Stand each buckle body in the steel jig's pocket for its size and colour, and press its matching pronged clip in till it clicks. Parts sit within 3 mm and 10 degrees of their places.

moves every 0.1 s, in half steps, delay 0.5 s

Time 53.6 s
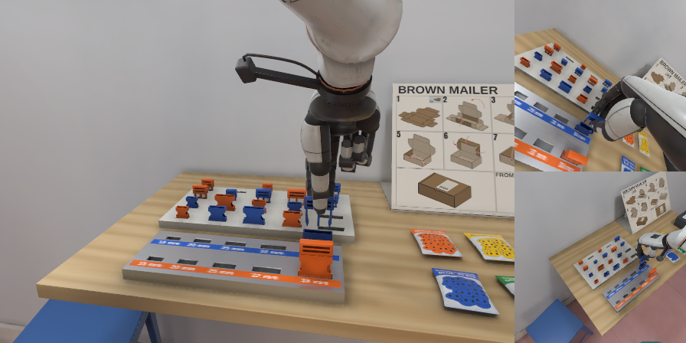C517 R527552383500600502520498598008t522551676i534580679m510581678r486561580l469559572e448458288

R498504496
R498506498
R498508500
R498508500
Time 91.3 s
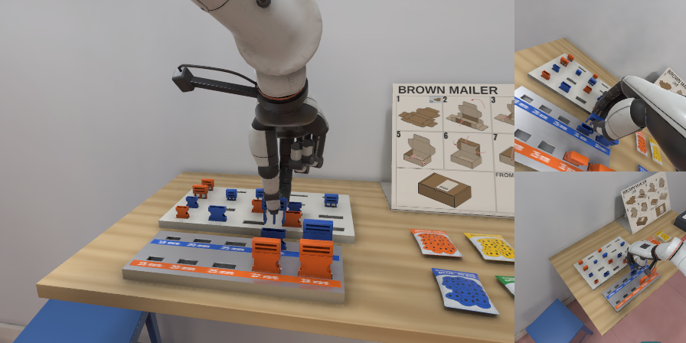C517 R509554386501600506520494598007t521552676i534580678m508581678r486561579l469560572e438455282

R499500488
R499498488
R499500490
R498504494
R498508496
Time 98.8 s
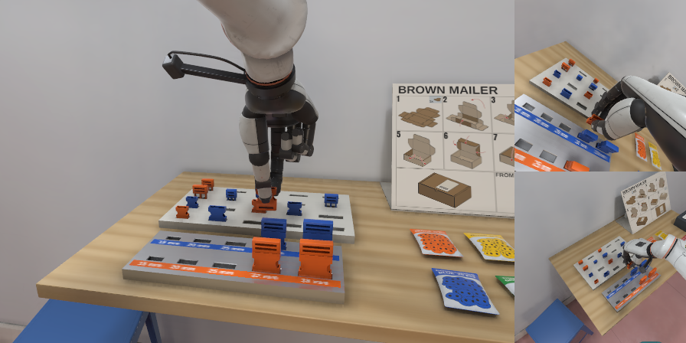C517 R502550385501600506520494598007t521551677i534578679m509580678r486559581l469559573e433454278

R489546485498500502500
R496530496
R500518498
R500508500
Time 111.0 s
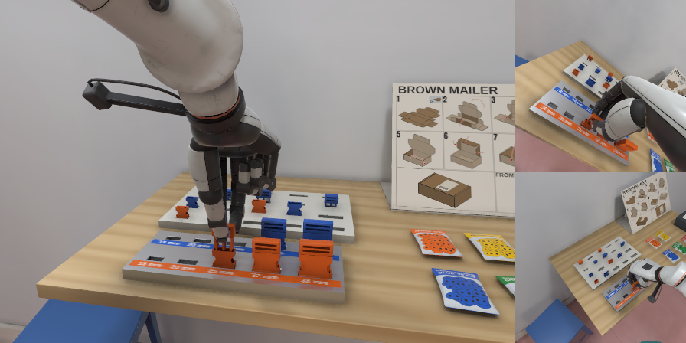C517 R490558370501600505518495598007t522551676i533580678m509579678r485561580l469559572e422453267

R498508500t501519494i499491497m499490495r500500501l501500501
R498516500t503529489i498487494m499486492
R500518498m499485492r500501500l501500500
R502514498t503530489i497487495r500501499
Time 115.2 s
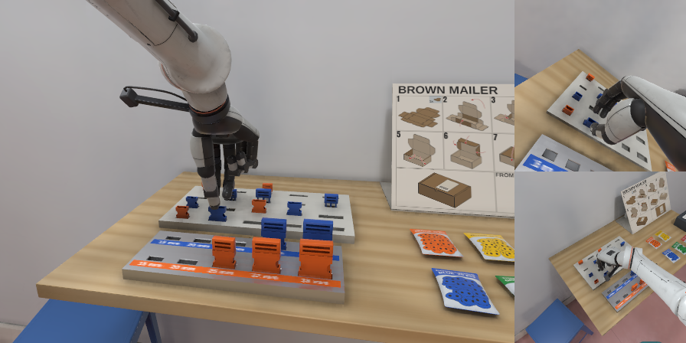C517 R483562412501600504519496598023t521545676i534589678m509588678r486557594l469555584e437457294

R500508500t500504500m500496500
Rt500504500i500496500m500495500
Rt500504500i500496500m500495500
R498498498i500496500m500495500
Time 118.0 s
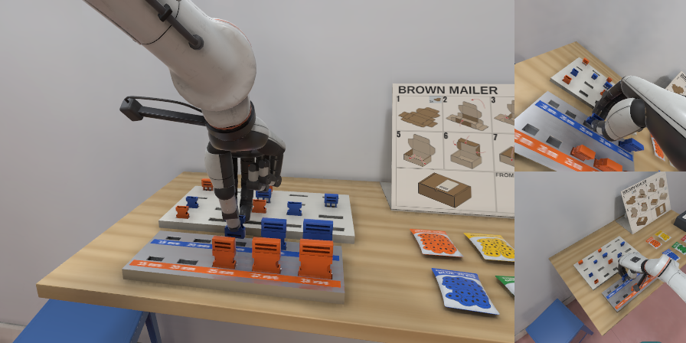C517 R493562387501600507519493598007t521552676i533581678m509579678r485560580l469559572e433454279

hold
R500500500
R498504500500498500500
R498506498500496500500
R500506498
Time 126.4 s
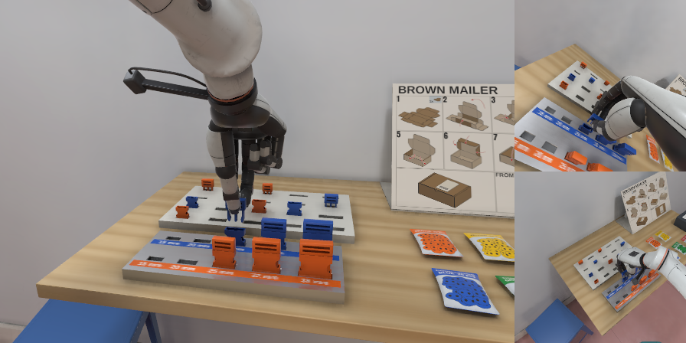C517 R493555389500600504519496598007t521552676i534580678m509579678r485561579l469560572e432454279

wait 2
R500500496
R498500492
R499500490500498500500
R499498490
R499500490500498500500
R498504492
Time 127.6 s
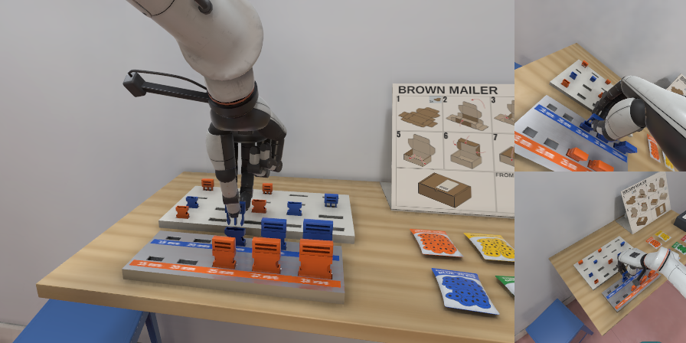C517 R493556387500600504517496598007t521552676i534580678m509579678r485561579l469560572e432453278

R498506500
hold
hold
hold
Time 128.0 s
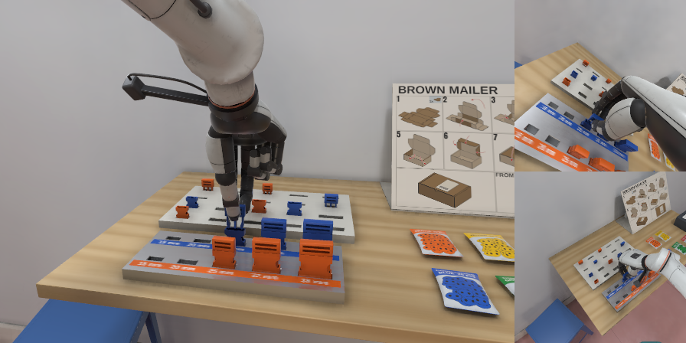C517 R493557386500600504517496598007t521552676i534580678m509579678r485561579l469560572e432453278

R500508498t502520493i498490496m499490495r500500501l501499501
R500516498t503529489i497486494m499486493
R500518498t503530488i497485494m499485493
R500514498r500500499
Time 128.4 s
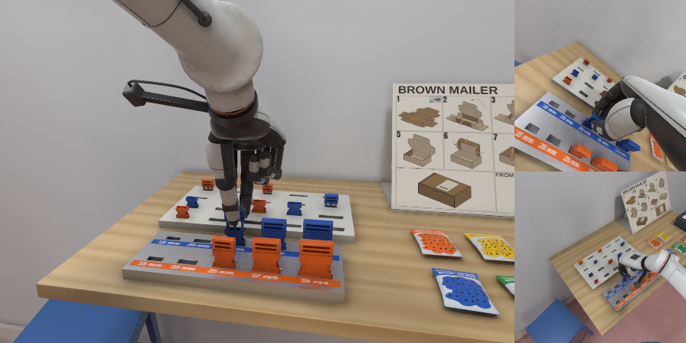C517 R493559386500600504517496598007t521552676i534580678m509579678r485561579l469560572e432454279

R500514498l500501499
R500516498
R498518498
R498522498
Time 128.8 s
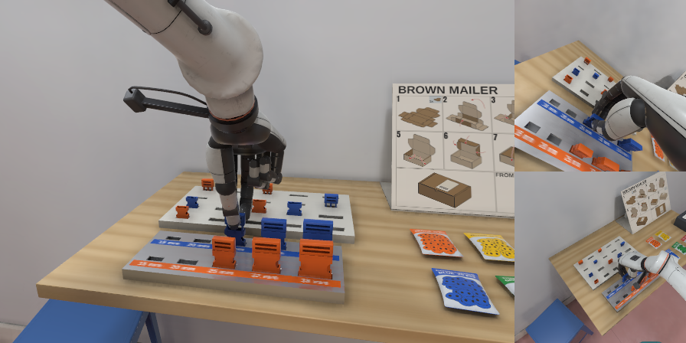C517 R493561386500600504517496598005t521552676i534579677m509579678r486561580l469559573e433454279

R498522498
hold
hold
R498512498t501515495i498493498m499492497
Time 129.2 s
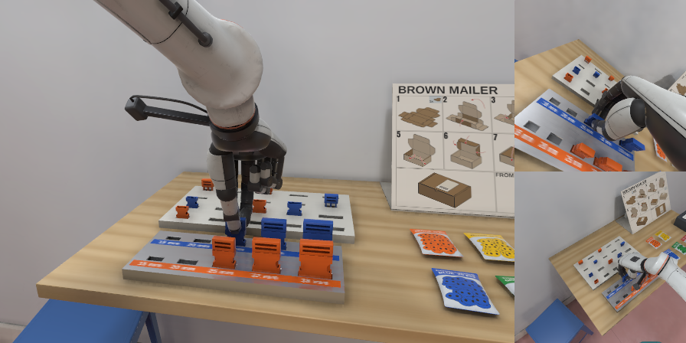C517 R493563387500600504517496598005t521553676i534579677m510579678r486561579l469560572e434454280

R498504498t499500500i500499500m500499500
R498502498t500499500i500501500m500501500
R500500498t500499500i500502500m500502500
R500498498t500499500i500502500m500502500
R500494500t500498500i500503500m500503500
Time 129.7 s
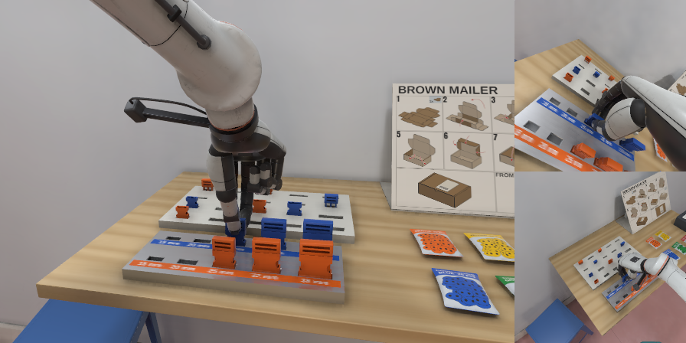C517 R493563386501600504517496598005t521552676i534579678m509579678r486561579l469560572e434454280

R500480500t500494500i500506500m500508500r500500504l501497503
R500466502r500498505l500498504
R501450510t500497500i500504500r500497510l501497508
R507442524l501499505
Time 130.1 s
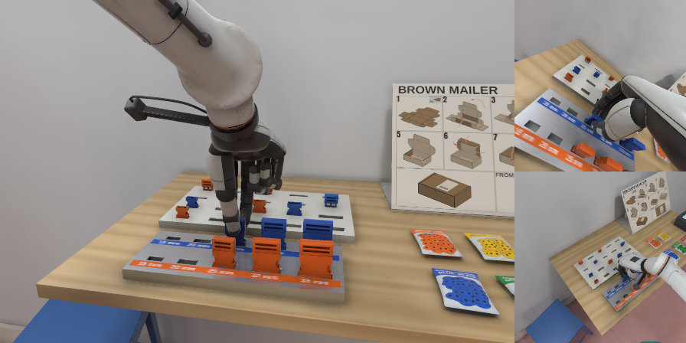C517 R493563386500600504517496598010t521550676i534582678m509581678r486561579l469560572e433454280

R513456551m499500500r500500505
R521484575r500500503l501500502
R524510594500502500500r500500503l500500502
R526524598l500500502
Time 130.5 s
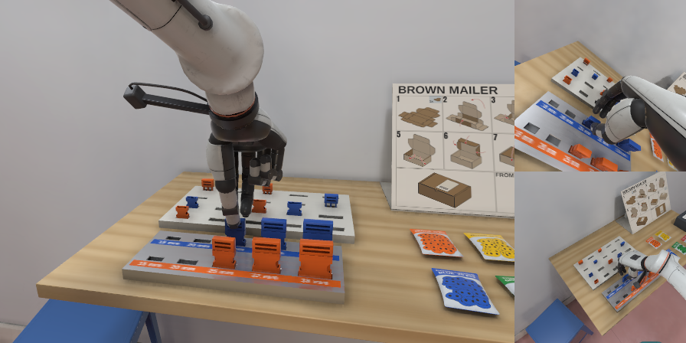C517 R493557387500600504517496598023t521544676i534588678m510589678r486558586l469557577e432454279

R524534592502502498500r500500502l500500503
R523538584502502498500
R514536561
R508530535l501499501
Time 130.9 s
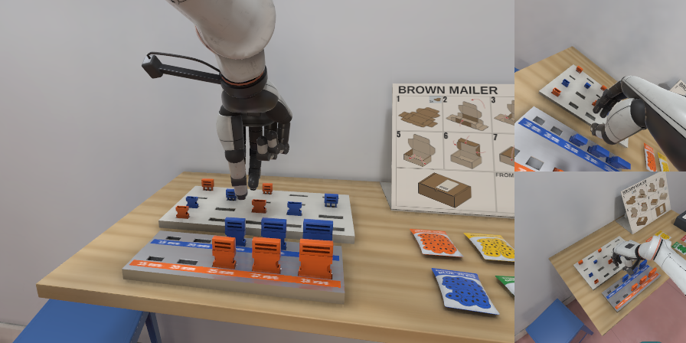C517 R498552402500600503518497598023t521544676i534588678m509589678r486558592l470556581e439456289

R503518512
R502508502
hold
R500500498
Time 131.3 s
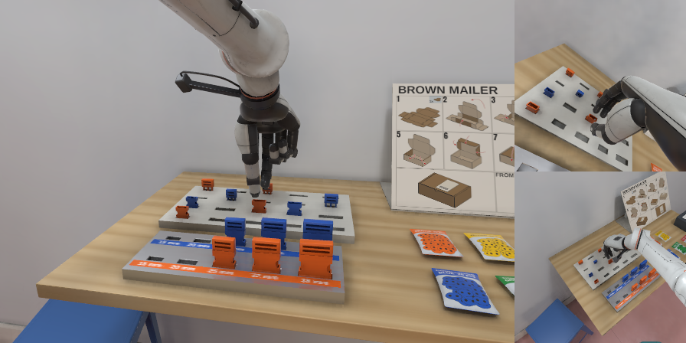C517 R503560420500600501518499598023t521545676i534588678m509589678r486558594l469556584e448463304

hold
hold
R498498498
hold
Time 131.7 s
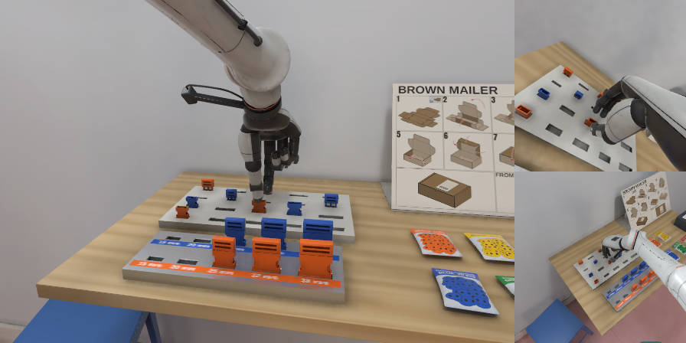C517 R503562422501600503519497598023t521545676i534588678m509589678r486558594l470555585e449464306

R498500498
R498506498
R498514498
R500520498
R500520498t500502500i500498500m500497500
R500516498t500504500i500496500m500495500
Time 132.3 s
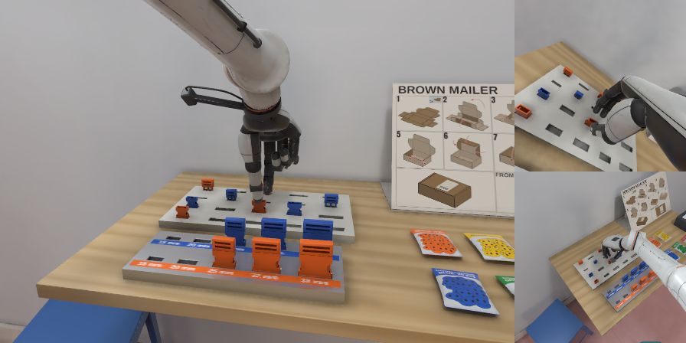C517 R503563422501600503519497598023t521545676i534588678m509589678r486558594l470555585e448464306

R498510498t500504500m500494499
Rt500504500i500496500m500494499
Rt500504500i500496500m500495500
Rt500504500i500496500m500496500
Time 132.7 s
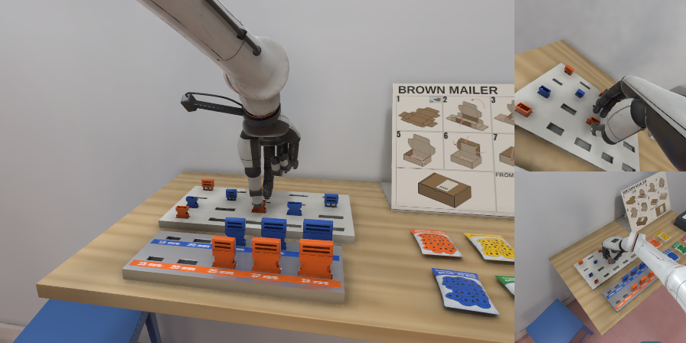C517 R503566422501600503519497598023t521545676i534588678m509589678r486558594l470555585e449465307

Rt500504500i500495500m500496500
R500498498t500499500i500495500m500501500
Rt500505498i499499499m500499499r500500499l500500499
Rt501510497i499499499m500496498r500500496l500501497
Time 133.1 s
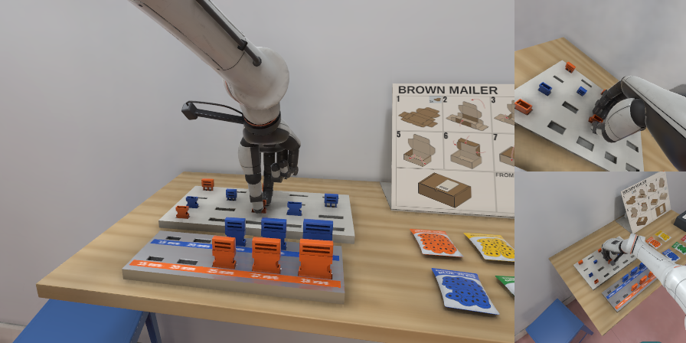C517 R503568422501600503519497598012t521549676i534583678m509582677r486558594l470555585e449465307

Rt502515495i499498498m500494497l501501496
R498496498t501512496i499495498r500500496l501501496
R498484498t501511497i499494498m500494498r500500496l501501496
R498470496r500500496
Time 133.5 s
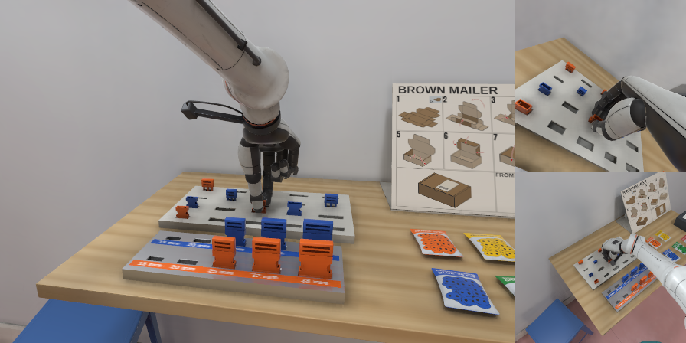C517 R503568422501600503519497598009t521549677i534579678m509580678r486558594l470555585e449465307

R495452490r500501496l500501497
R487442477m499494497r500501496l500501497
R475444454
R462456432500500500500r499501496l500501497
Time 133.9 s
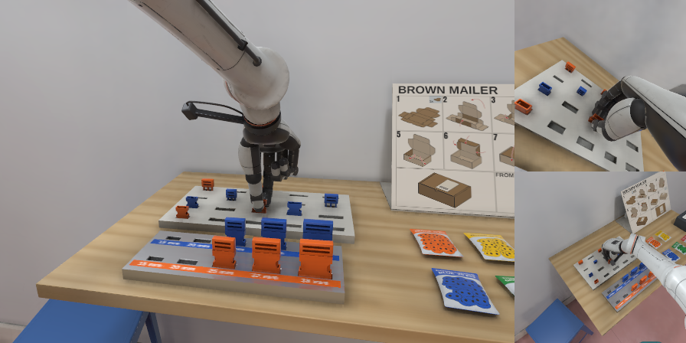C517 R503568422501600503519497598006t522553676i534581678m509580677r486557589l470556580e449465307

R455470417
R451480411500500500500
R449488409r500502498l500501498
R449490409
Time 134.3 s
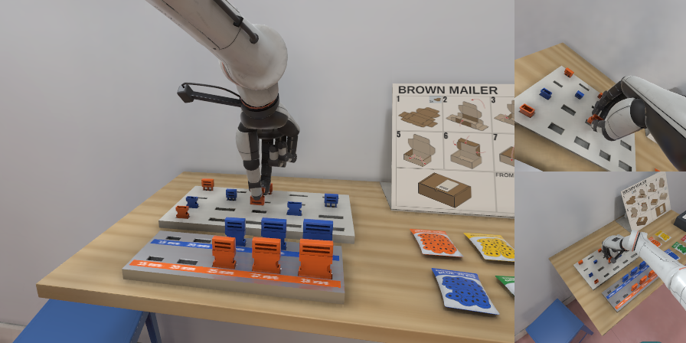C517 R501558418501600504519496598006t521552676i534580678m509579678r486558584l470558576e444460300

R449494409498498502500
R449500409500498502500
R455514417
R460528427
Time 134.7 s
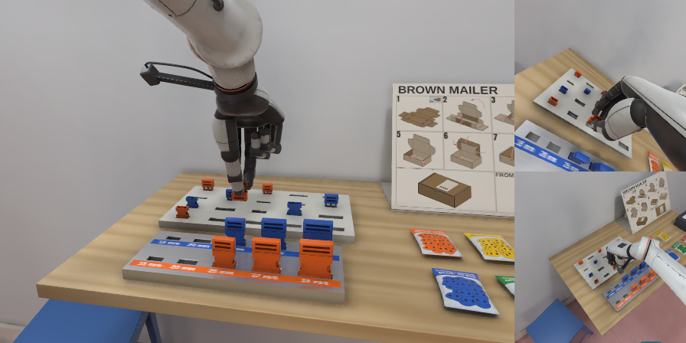C517 R491552401502600505519494598006t521552676i534580678m509579678r486559581l469559574e433454282

R473542450
R484548471
R493542486
R498530494
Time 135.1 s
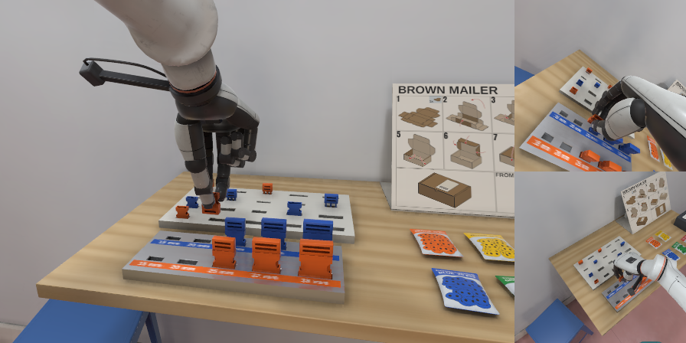C517 R480552382502600507519492598006t521552676i534580678m509579678r486560580l469560572e421453264

R500516498
R500508498
hold
R500502500
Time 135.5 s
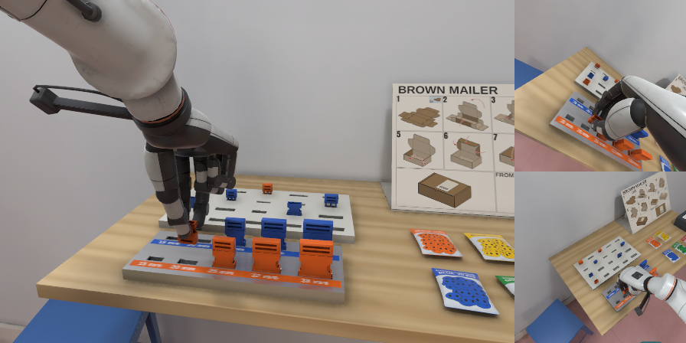C517 R474561372501600506519493598006t521552676i534580678m509579678r486560580l469560572e418453261

hold
hold
hold
hold
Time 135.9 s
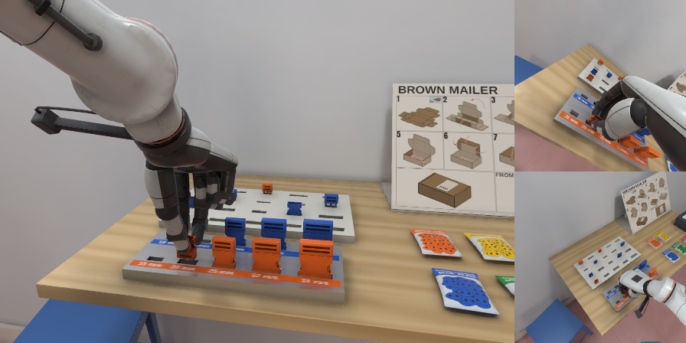C517 R474564372501600506518494598006t521552676i534580678m509579678r486560580l469560572e419453262

hold
R500500500
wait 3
R500500500
R500504500
R500506500
R500508500
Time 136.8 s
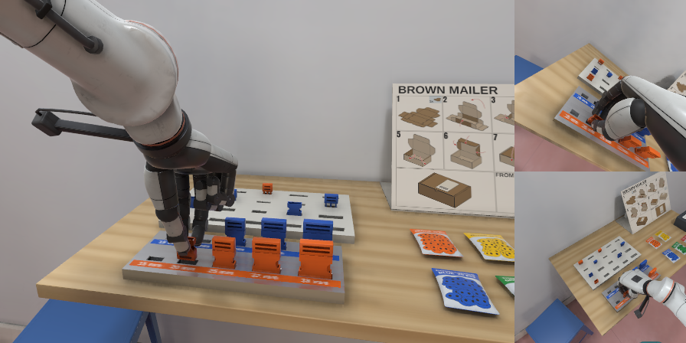C517 R474564372501600506518494598006t521552676i534580678m509579678r486560580l469560572e419453262

R500508500
R500508500
R500508498
R500508498
R500508498
hold
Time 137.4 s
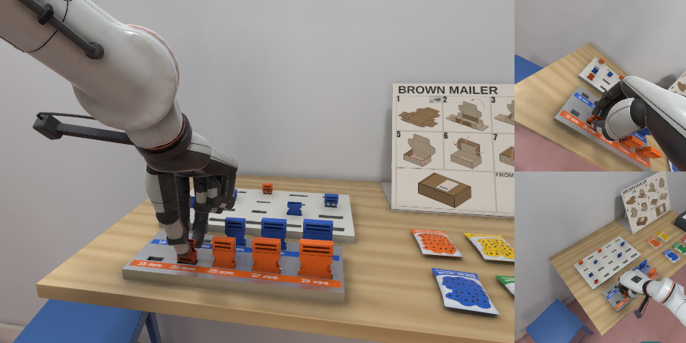C517 R474566372501600506518494598006t521552676i534580678m509579678r486560580l469560572e420453263

R498502500
hold
hold
R500500498
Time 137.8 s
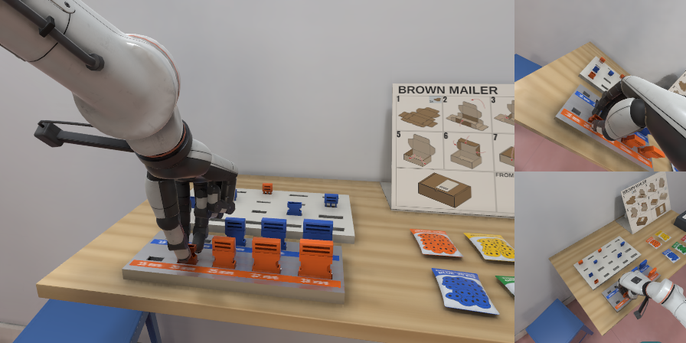C517 R475568372501600506518494598006t521552676i534580678m509579678r486560580l469560572e421453264

hold
hold
R500498500t500506498i499498499m500497499
Rt501500500i500499500m500499500
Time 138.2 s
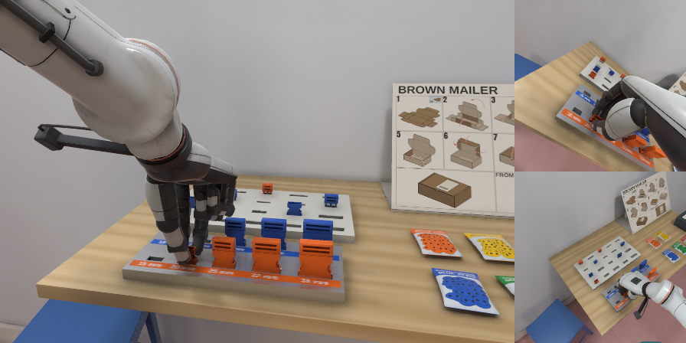C517 R474568372501600506518494598006t521552676i534580678m509579677r486560580l469560572e421453264

Rt500499500i500501500m500501500
R500498500t500499500i500502500m500502500
Rt500498500i500503500m500503500
R500494498t500498500i500503500m500503500
R500482498t500495500i500505500m500507500r500500504l501498504
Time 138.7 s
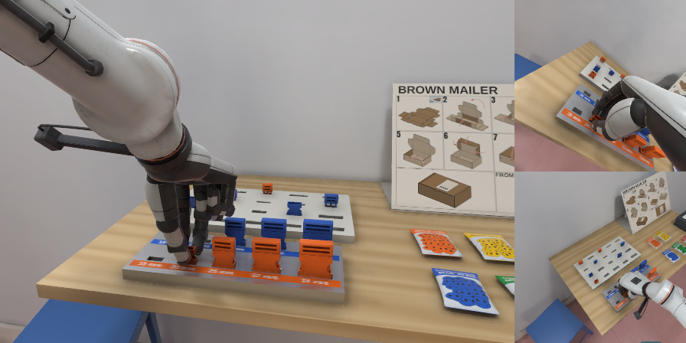C517 R474568372501600506518494598008t521551676i534581678m509579678r486560580l469560572e421453264

R500466502i500505500r500498505l500498504
R499450514r500496506l501497508
R500444530r500498508l500499505
R498454558l500500504
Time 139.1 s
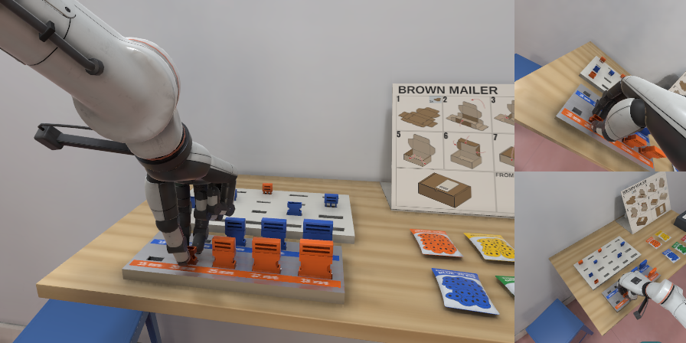C517 R474568372501600506518494598013t521549677i534583678m509583678r486560580l469560572e420453264

R497468584r500501505l501500502
R496484598r500500503l501500502
R496494604500500500500r500500503l501500502
R494502606l500500502
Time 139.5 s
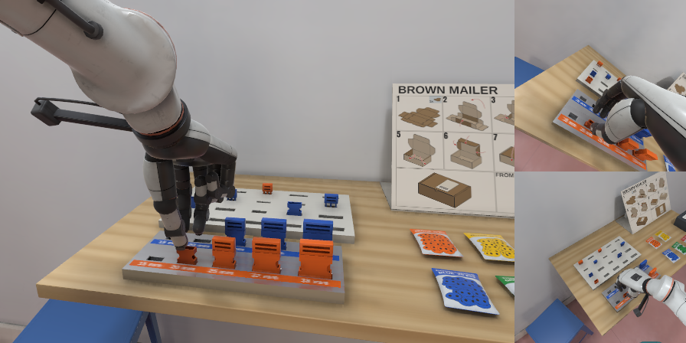C517 R474558375501600506519494598022t521545677i534588678m509588678r486557587l469556580e419453261

R494502606502500500500r500500501l500499502
R496502606
R496502606l501499501
R494502604502500500500
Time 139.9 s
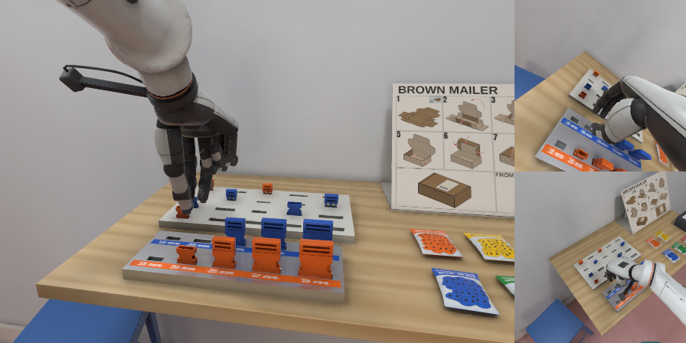C517 R474554395501600504519496598022t521545677i534588678m509588678r486557593l470557582e427453275

R494502604
R496504604
R496506602
R496510596
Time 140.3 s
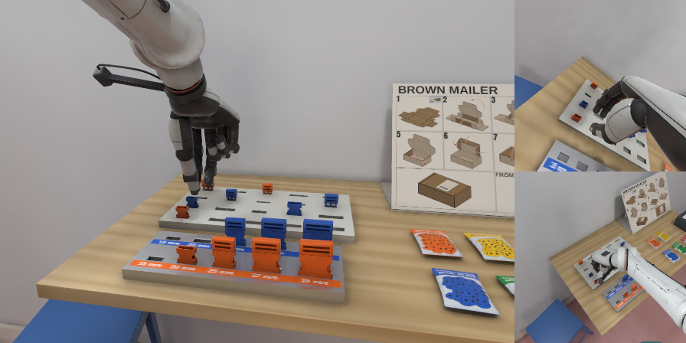C517 R474555418501600503519497598022t521545677i534588678m509588678r486557594l469556584e435457294

R497516586
R496522558
R498526532
R501518510
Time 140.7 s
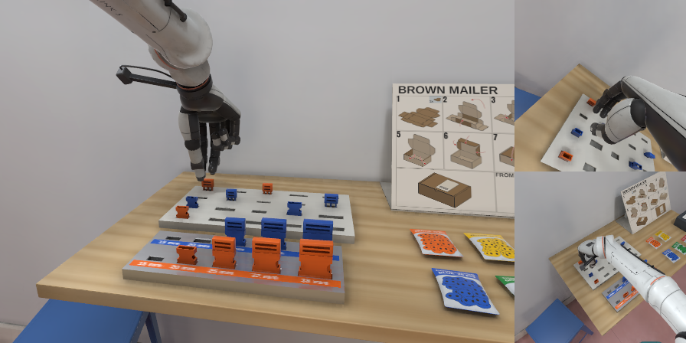C517 R473556441500600502519498598022t521545677i534588678m509588678r486557594l470555585e439465312

R502508502
R500500498
hold
R500500498
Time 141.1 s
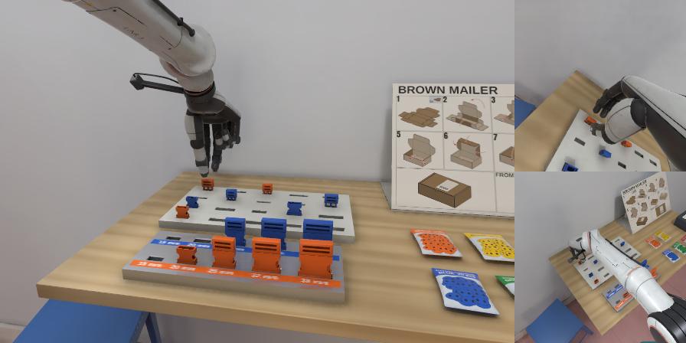C517 R472560455500600502519498598022t521545677i534588678m509589678r486557594l470555585e441473324

hold
hold
hold
hold
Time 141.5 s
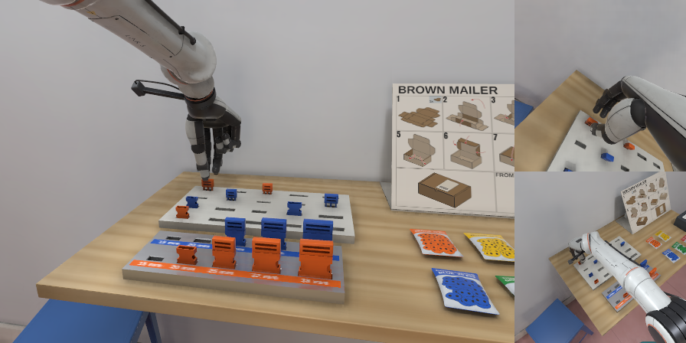C517 R472562455501600503519497598022t521545677i534588678m509589678r486557594l470555585e441474324

hold
R500498496
hold
R500496498
hold
R500500498
R498508498
R498516500
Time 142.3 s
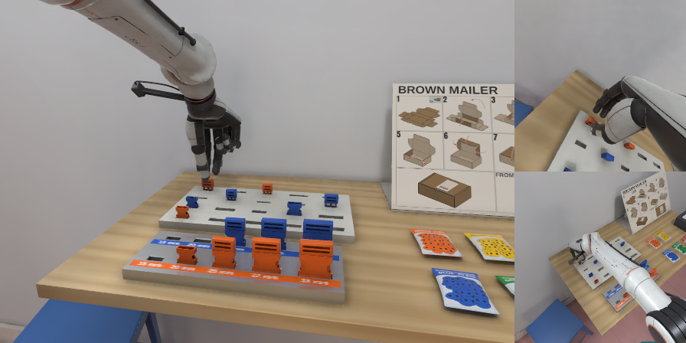C517 R473562455501600504519496598022t521545677i534588678m509589678r486557594l470555585e441473324

R498522500
R500522498t500503500i500498500m500497500
R500516498t500505500i500496500m500495500
R500508498i500496500m500495500
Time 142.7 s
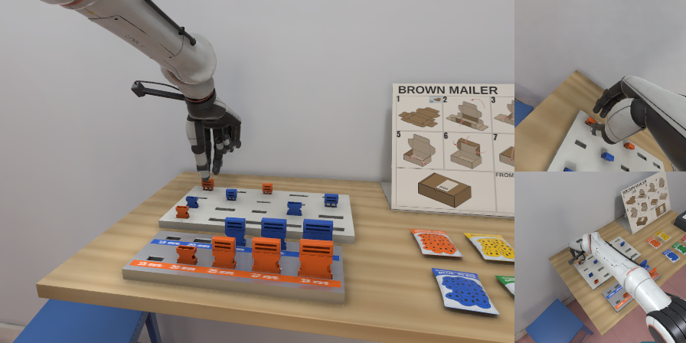C517 R473562455501600504519496598022t521545677i534588678m509589678r486557594l470555585e441474324

R500504498t500504500i500495500m500495500
R500500498t500504500i500495500m500495500
Rt500504500i500495500m500495500
Rt500499500i500495500m500495500
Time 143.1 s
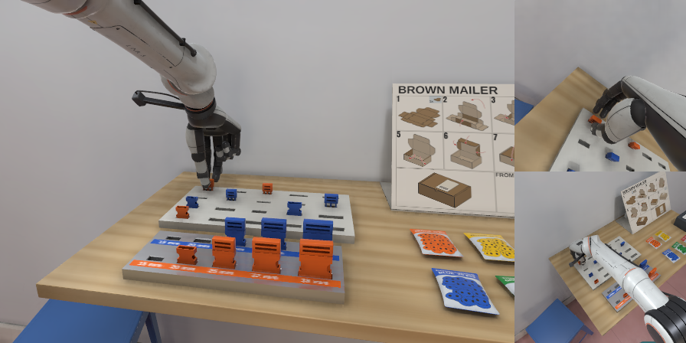C517 R472567455501600503519496598018t521547677i534587678m509586678r486557594l470555585e442475325

Rt500504499i499499500m500499499r500500499
Rt501510497i499498499m500498498r500500496l500501497
Rt501515495i499497498m500496497l501500496
Rt501513496i499495498r500500496l501501496
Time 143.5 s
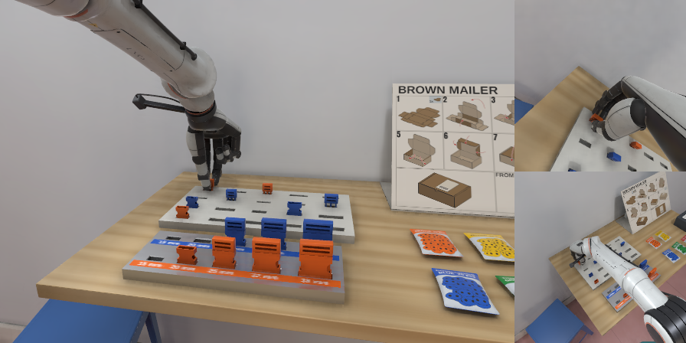C517 R472568455501600504519496598009t522551677i534581678m509580678r486557594l470555585e442475325

R500496498i499493497m499493497r500500496l501501496
R500484498i499493498r500500496
R500472496r500501496l500501497
R501464476i499494498r499501496l500501497
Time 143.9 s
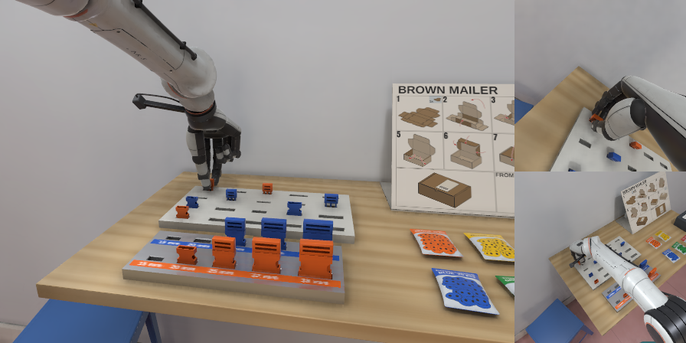C517 R472568455501600504519496598007t522552676i534581678m509580678r486557591l470556582e442475325

R501464452
R505466426r499501496l500501497
R506474408
R506482400r500501497l500501497
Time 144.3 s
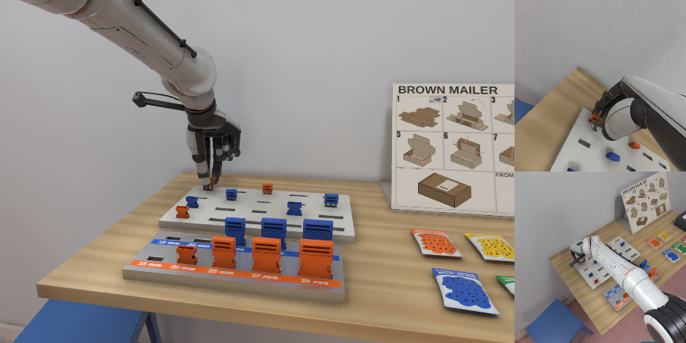C517 R472565455501600504519496598006t522552676i534580678m509579678r486557586l470557578e441474324

R504486396r500502498
R504488394496500502500
R504488394
R506488394
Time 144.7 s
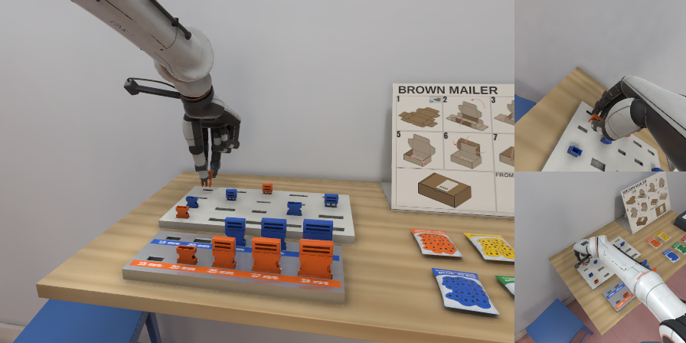C517 R473559440501600505519495598006t522552676i534580678m509579678r486559582l469559574e439465311

R506488394
R506488396
R506488396
R506490396
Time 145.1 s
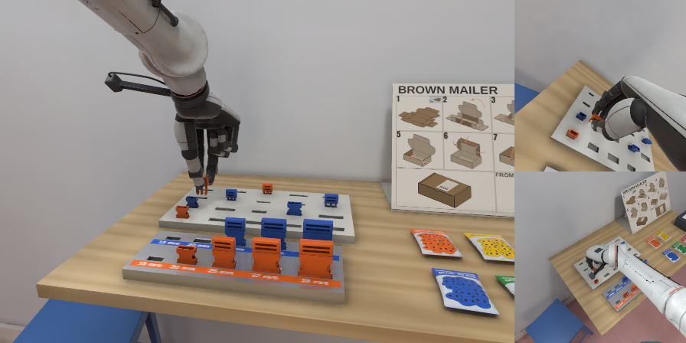C517 R474556418501600505519495598006t522552676i534580678m509579678r486560580l469559572e435457293

R506494398
R505504414
R504512434
R502516460
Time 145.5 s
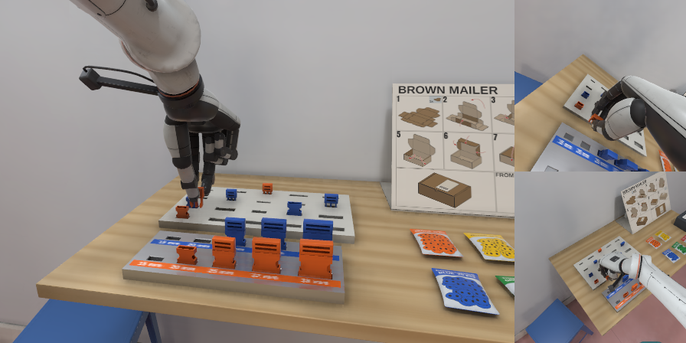C517 R475554396501600505519495598006t522552676i534580678m509579678r486560580l469559572e428453275

R501518482
R500516494
R500508498
R500502500
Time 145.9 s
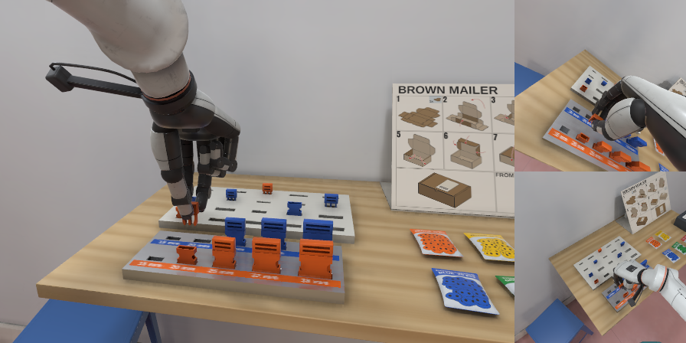C517 R475554377500600505519495598006t522552676i534580678m509579678r486560580l469559572e420453262

hold
hold
hold
hold
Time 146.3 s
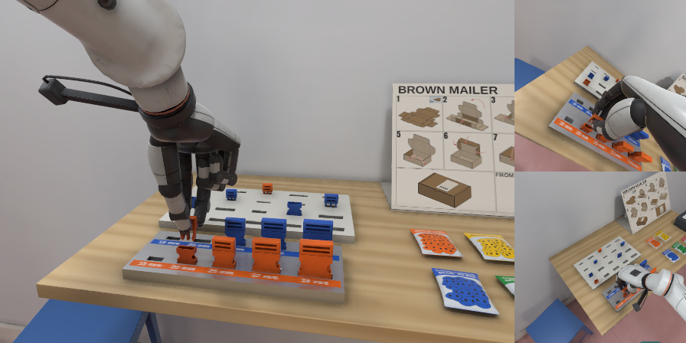C517 R475557375500600504519496598006t522552676i534580678m509579678r486560580l469559572e419453262

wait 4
R500500500
hold
hold
R500500500
hold
hold
R500500496
R499500490
R499500488
R499500490
R498504492
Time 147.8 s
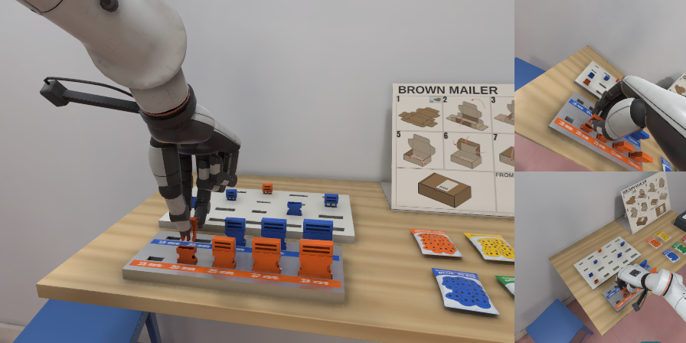C517 R475558375500600503519497598006t522552676i534580678m509579678r486560580l469559572e420453263

R500506494
R500506498
R500508500
R500510500
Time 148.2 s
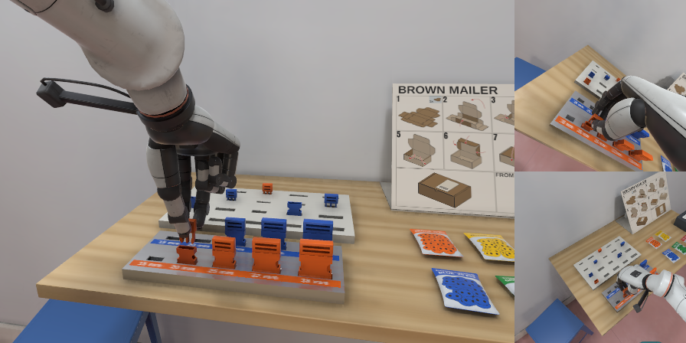C517 R475558373500600503519497598006t522552676i534580678m509579678r486560580l469559572e419453261

R500510498
hold
hold
hold
